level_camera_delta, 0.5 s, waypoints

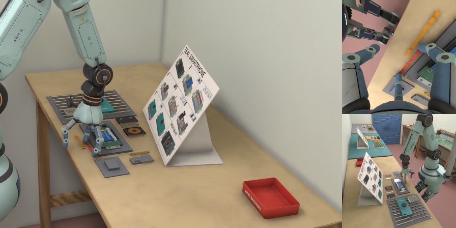R -225 885 1626, -18 98 -8, 90 20 39, 96, tips 0 -55 147, 49 26 147, -50 27 147. Base. Camera 907, 3 42 91, 100 -7 0

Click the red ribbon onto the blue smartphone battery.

R501496500500500500484t500500500i493498500m508498500
